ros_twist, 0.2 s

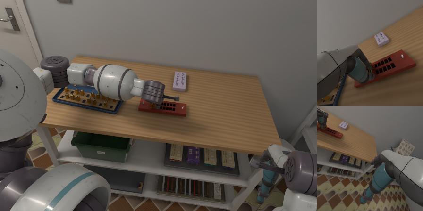R 469 -596 237, 0 0 -100, 100 0 0, 119, tips 21 -13 152, 30 130 154, 6 130 155. L 783 -99 53, 14 4 -99, -90 -42 -15, 2, tips 22 -42 153, 24 -74 155, 9 -55 79. Base. Camera 20 -418 831, 67 27 -69, 43 -90 6

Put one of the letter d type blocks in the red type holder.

right_twist: {linear: {x: 0.000, y: 0.000, z: 0.000}, angular: {x: 0.00, y: 0.00, z: 0.00}}
right_gripper: {position: 0.119}
right_thumb: {thumb_x: 0.000, thumb_y: 0.000, thumb_z: 0.000}
right_index: {index_x: 0.000, index_y: 0.000, index_z: 0.000}
right_middle: {middle_x: 0.000, middle_y: 0.000, middle_z: 0.000}
left_twist: {linear: {x: 0.000, y: 0.000, z: 0.000}, angular: {x: 0.00, y: 0.00, z: 0.00}}
left_gripper: {position: 0.004}
left_thumb: {thumb_x: -0.001, thumb_y: 0.005, thumb_z: 0.000}
left_index: {index_x: 0.001, index_y: -0.011, index_z: 0.000}
left_middle: {middle_x: 0.000, middle_y: 0.000, middle_z: 0.000}
cmd_vel: {linear: {x: 0.000, y: 0.000}, angular: {z: 0.00}}
